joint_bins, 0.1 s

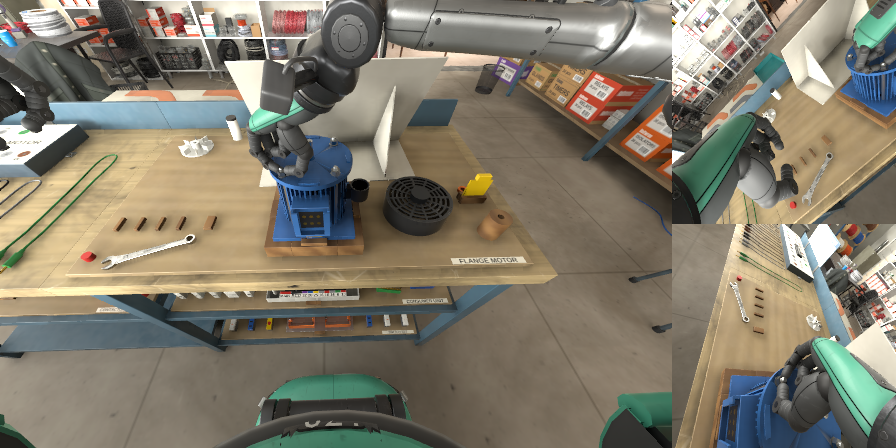R joints 114 30 -92 108 94 -56 19, 440 70 176, 0 0 -100, 46 89 0, 1, tips 17 34 106, 19 57 108, 6 43 66, -10 40 59, -21 39 53. L joints 121 96 -74 129 98 -88 25, 375 326 275, 0 0 -100, -98 18 0, 11, tips 17 -28 107, 18 -66 108, 6 -43 74, -10 -40 66, -22 -39 59. Torso joints 226. Base. Head -2 43. Camera 144 -3 411, 63 -2 -78, -3 -100 0

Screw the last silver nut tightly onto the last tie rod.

136 122 124 134 111 114 178 0 128 128 128 128 128 128 128 128 128 128 128 128 128 128 128 128 128 128 128 128 128 128 30 128 128 128 128 128 128 128 128 128 128 128 128 128 128 128 128 128 128 128 128 128
